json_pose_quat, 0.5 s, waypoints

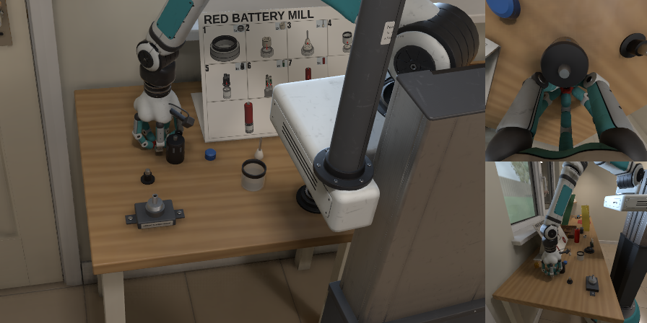R 516 328 16, 0 0 -100, 42 91 0, 20, tips 0 -17 146, 17 -5 146, 11 15 146, -11 15 146, -17 -6 146. Base. Camera -730 631 1149, 68 -28 -68, -32 -95 8
{"arm": {"position": [0.516, 0.328, 0.016], "rotation": [0.000, -0.212, -0.977, 0.000], "gripper": 0.020, "thumb": [0.000, -0.017, 0.146], "index": [0.017, -0.005, 0.146], "middle": [0.011, 0.015, 0.146], "ring": [-0.011, 0.015, 0.146], "little": [-0.017, -0.006, 0.146]}, "base": [0.000, 0.000, 0.000]}

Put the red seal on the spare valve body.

{"arm": {"position": [0.533, 0.362, 0.057], "rotation": [-0.065, -0.187, -0.978, -0.070], "gripper": 0.005, "thumb": [0.000, -0.012, 0.144], "index": [0.010, -0.004, 0.142], "middle": [0.006, 0.009, 0.143], "ring": [-0.007, 0.010, 0.143], "little": [-0.011, -0.003, 0.142]}}
